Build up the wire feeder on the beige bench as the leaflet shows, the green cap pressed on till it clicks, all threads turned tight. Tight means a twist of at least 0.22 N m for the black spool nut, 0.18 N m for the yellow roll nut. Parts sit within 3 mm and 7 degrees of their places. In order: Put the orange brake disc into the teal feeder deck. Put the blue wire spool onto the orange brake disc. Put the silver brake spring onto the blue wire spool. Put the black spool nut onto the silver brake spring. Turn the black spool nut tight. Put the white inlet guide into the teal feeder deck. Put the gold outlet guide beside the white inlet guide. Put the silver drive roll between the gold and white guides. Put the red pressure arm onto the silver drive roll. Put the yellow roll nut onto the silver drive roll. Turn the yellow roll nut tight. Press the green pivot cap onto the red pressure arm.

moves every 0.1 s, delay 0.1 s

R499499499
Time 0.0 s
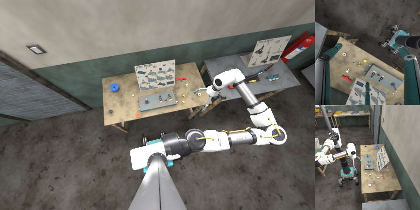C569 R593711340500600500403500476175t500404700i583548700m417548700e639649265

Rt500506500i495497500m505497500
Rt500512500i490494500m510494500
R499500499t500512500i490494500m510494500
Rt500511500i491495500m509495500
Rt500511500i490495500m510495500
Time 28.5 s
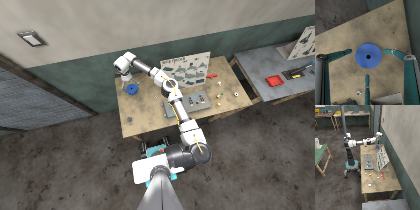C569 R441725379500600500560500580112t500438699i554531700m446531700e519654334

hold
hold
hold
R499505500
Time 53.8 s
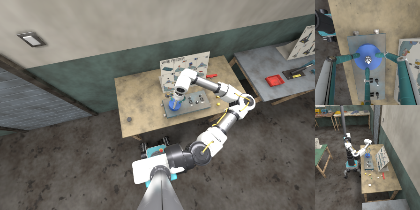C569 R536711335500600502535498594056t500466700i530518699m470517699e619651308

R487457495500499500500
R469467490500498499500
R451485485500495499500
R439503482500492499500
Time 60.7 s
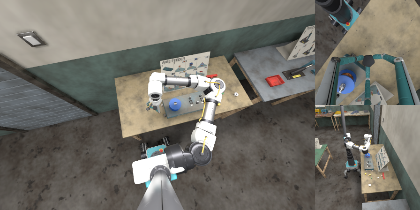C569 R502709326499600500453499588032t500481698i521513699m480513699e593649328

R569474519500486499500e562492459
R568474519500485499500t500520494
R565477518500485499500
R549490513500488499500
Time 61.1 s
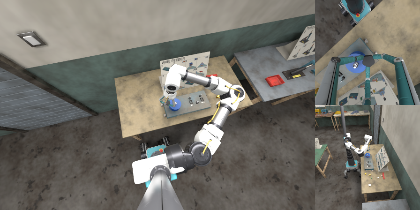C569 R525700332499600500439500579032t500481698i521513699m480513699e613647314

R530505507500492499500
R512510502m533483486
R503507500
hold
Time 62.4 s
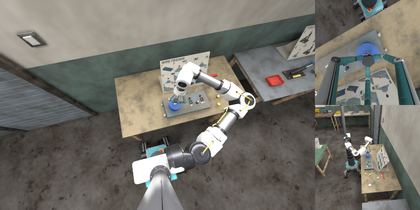C569 R536703335500600500424500565032t500481698i521513699m480513699e618650309

R500504499500494500500
R499505499500496500500
R499505499
R499505499
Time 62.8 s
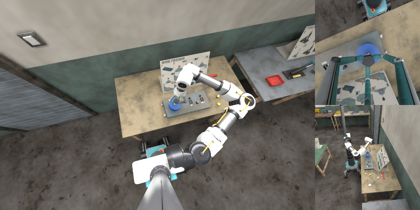C569 R536705335500600500420500560032t500481698i521513699m480513699e618650309

R500504499
R500503498
hold
R499500499
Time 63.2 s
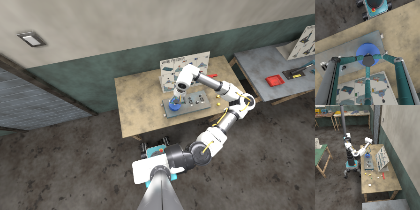C569 R536707335500600500420500559032t500481698i521513699m480513699e619651308

hold
hold
Rt500524492i462482483m538481483e504494496
Rt500525491i460481482m539481482e504487495
Re505483494
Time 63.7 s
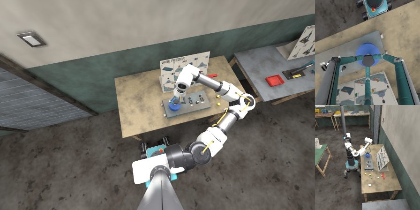C569 R536707335500600500420500559032t500480698i521513699m480513699e619651308

Re505483494
Re504481494
Re504482494
Re502481495
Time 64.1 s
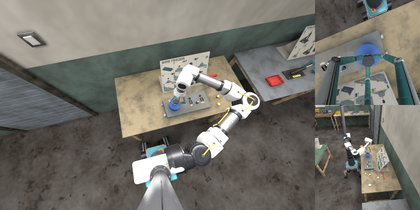C569 R536707335500600500420500560032t500481698i521513699m480513699e620643307

R499499499500510500500e503485495
R499499498500532500500
R498499498500553500500
R498499498500566500500
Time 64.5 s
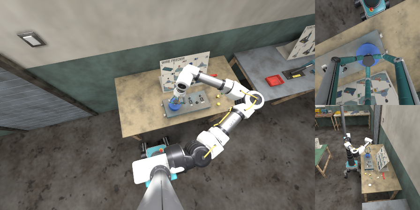C569 R536707336500600500433500574032t500481698i521512699m481513699e620639306

R498499498500570500500
R497499498500571500500i459483482m539480482
R497499498500571500500
R497499498500571500500
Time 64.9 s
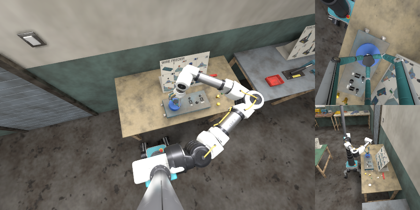C569 R536707335500600500508500600032t500481698i521512699m480513699e619640307

R498499499500571500500
R498499499500571500500
R498499499500571500500
R498499500500571500500
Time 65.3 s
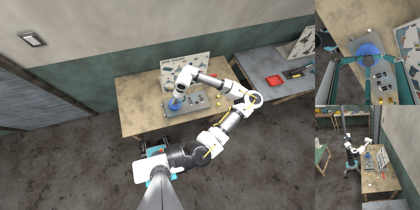C569 R535707335500600500579500561032t500481698i521513699m480513699e619640307

R498499500500572500500
R498499500500572500500
R499499500500571500500
R499499500500571500500
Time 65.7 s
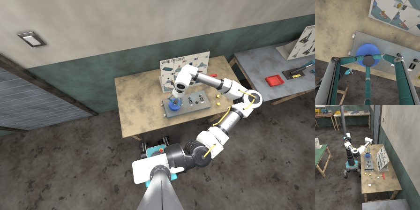C569 R535707336500600500598500482032t500481698i521513699m481513699e618640308

R499499500500571500500
R499499500500571500500t500524492i459484482m539479481
R500499499500571501500
R500499499501571500500
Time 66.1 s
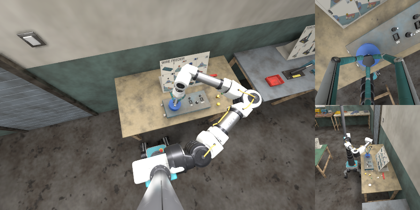C569 R535708336501600500553499415032t500481698i521513699m481513699e618641308

R500499499501572500500
R500499499500572500500
R500499499500571500500
R500499499500571500500
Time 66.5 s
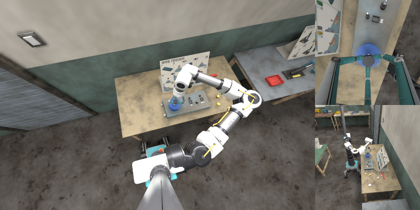C569 R536708337500600500473500404032t500481698i521513699m480513699e618641307

R500499498501571500500
R500499498501572500500
R500499498501572500500
R499499498500571500500
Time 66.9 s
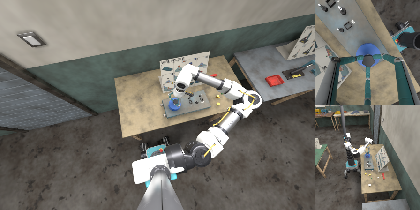C569 R536708336500600500410500455032t500481698i521513699m480513699e619642307

R499499498500563500500
R499499498500545500500
R498499498500529500500
R498499499500518500500t500523492i458484481
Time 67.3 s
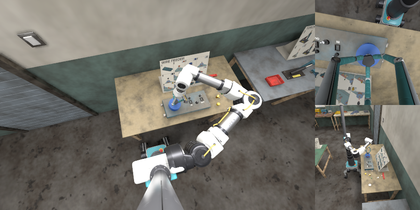C569 R536708336500600500402500521032t500481698i521513699m480513699e619642307

R499499499500512500500
Re496429482
hold
hold
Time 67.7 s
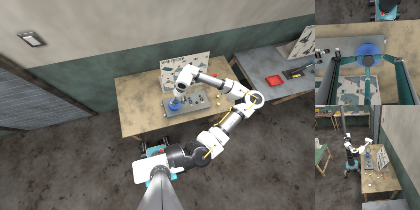C569 R536708336500600499406500533032t500480698i519513698m479511699e618630305

R500498500i460483482m541483482
hold
hold
hold
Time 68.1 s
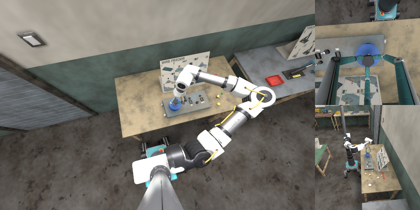C569 R536707336500600500406500534032t500480698i520513698m479512699e618623303

Rt500516496i473488490m527488490
Rt500504499i493497498m507497498
R499499500501499500500t500499500i501500500m499500500
R499499499501495500500t500499500i501501500m499501500
R499499499500475500500t500499500i501501500m499501500
R499499499500454500500t500498500i501501500m498501500
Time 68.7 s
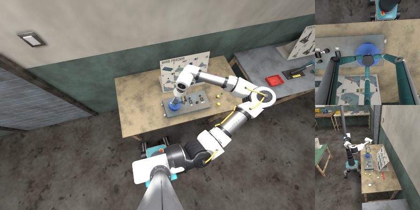C569 R536707336500600500404500526037t500477699i522514699m477512699e618624303

R498499499500437500500t500494500i504502500m496503500e501507501
R498499498500429500500t500493500
R498498498500427499500i502500500
R498498498500426499500i500499501e502505501
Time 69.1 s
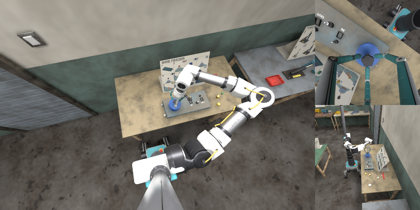C569 R536707336500600500413500451048t500470699i526516699m473515699e618626303

R498499499500426500500i500499501
R498499499500426500500t500500501
R499499499500426500500e504507499
R499499499500426500500
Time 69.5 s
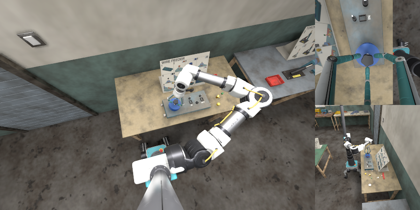C569 R536707336500600500481500402048t500469700i526515700m473515699e618627304

R499498499501426500500
R499498498500426500500e505506498
R499499498500426500500
R499499499500426500500
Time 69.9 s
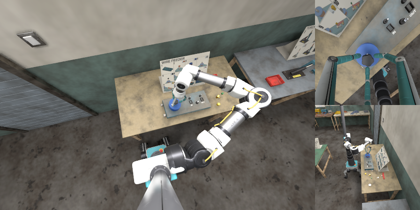C569 R536707335500600500553500416048t500469700i526515700m473515699e618629304

R499499499500426500500e503506499
R500499499500426500500
R499498499500426500500
R499499498500426500500e504506498
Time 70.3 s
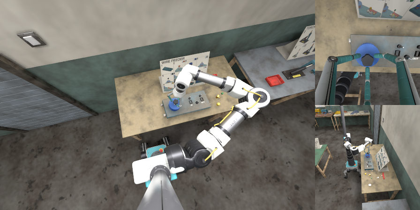C569 R536707336500600500600500497048t500469700i526515700m473515699e618631305

R499499499500426500500
R499499499500426500500
R499498499500426500500e504505498
R499499499500426500500
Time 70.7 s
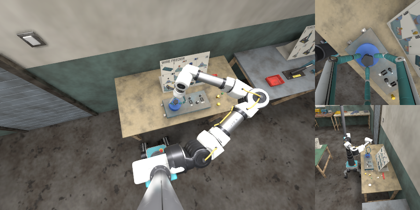C569 R536707336500600500567500574048t500469700i526515700m473515699e619632305

R499499498500426500500
R499499498500426500500e501505499
R499498499500426500500
R499499499500429500500
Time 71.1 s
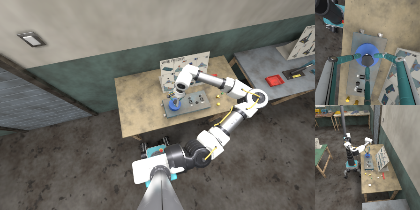C569 R536707335500600500487500599048t500469700i526515700m473515699e619633305

R499498499500445500500
R500499499500464500500e502502498
R500498499500478499500
R499499499500483499500
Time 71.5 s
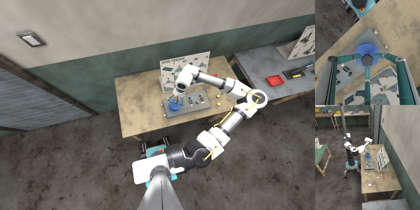C569 R536707336500600500439500579048t500469700i526515700m473515699e619634305

R499499499500485500500
R499499499500485500500
R499499498500486500500
R499499498500485500500
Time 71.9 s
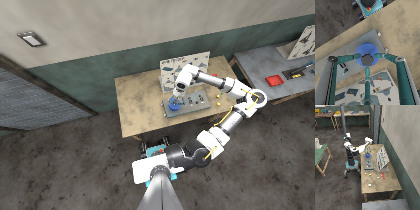C569 R536707336500600500425500567048t500469700i526515700m473515699e619635306

R498499498500485500500e502512501
R499499499500486500500
Re504526502
hold
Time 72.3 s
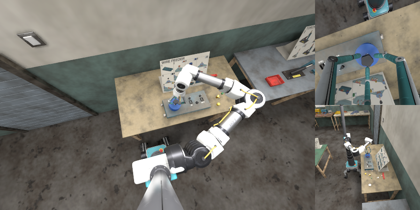C569 R535707336500600500416500554048t500469700i526515700m473515699e619638307

R500499499
hold
hold
Rt500501500
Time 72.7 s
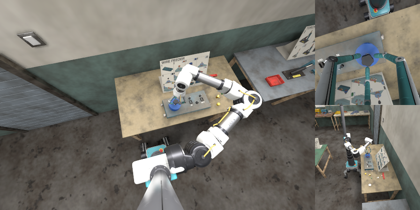C569 R536707336500600500415500553048t500469700i526515700m473515699e619641307

Rt500506500i496497500m503498501
hold
Rt500506500i496497500m504498500
R499499499501505500500t500501500i495498500m505497500
R499499499501523500500i495498500m505497500
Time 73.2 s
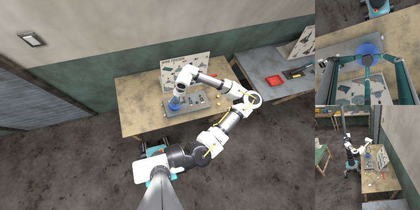C569 R536707336500600500416500554038t500475700i522512700m477513700e619641307

R499499499500545500500i499500500m504498500
R499499498500561500500t500508498i493496498m507496498e503499497
R499499498500568500500t500520494i479488492m520486492
R499499498500570500500t500530489i465481484m533477484
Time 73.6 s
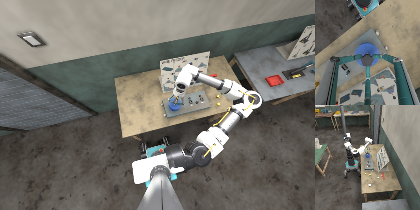C569 R536707336500600500453500588035t500476700i520511700m480514700e619641307

R499498498500571500500t500531488i462479482m536474481e503498497
R500498499500571500500
R500498498500571500500m535473481
R500498498500571500500e504498496
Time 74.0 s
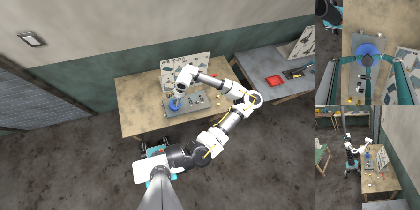C569 R536707335500600500523500597032t500478699i519511699m481514699e619640307

R499498498500571500500m534472482
R499498498500571500500
R499498498500571500500
R499498498500572500500e503498498
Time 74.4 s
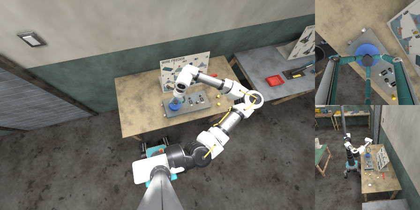C569 R536707335500600500592500540032t500478699i519511699m481514699e619639306

R499498498500572500500
R499498498500571500500i463480482m534471481
R499498498500571500500
R498498498500571500500
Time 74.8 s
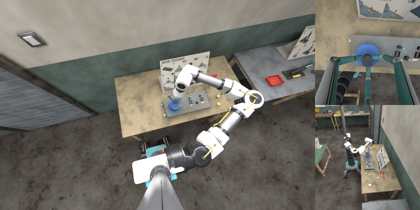C569 R536708336500600500591500458032t500478699i519511699m481514699e619639306

R498498498500571500500i463481483m533471482
R498498498500571500500
R498498498500571500500
R498498498500572500500
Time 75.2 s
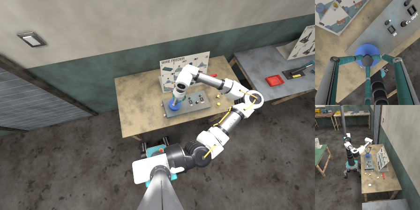C569 R536708336500600500530500405032t500477699i518511699m481513699e619639306

R498498498500572500500
R498498499501571500500m533470482
R498498499500571500500
R498498499500571500500
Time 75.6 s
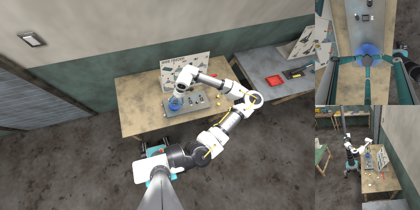C569 R536708335500600500450500414032t500477699i518511699m480512699e619640306

R498498500500571500500
R498498500500571499500
R498498500500568499500
R499498500500551500500t500530489i466480483m535471481
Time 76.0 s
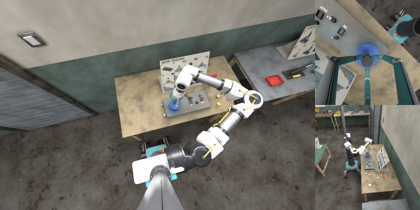C569 R535708335500600500402500479032t500477699i517512699m479512699e619640307

R499498500501530500500
R500498500501515500500
R500498500500509500500
R500498500500507500500
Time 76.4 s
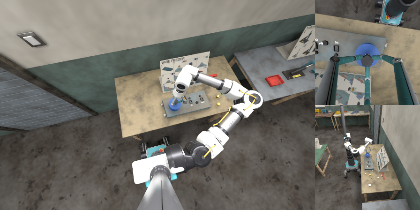C569 R535708335500600500401500515032t500477699i517511699m479512699e619640307

R500498500500506500500
R500498500500506500500t500530490i466479484
R500498500500506500500
R500498500500506500500
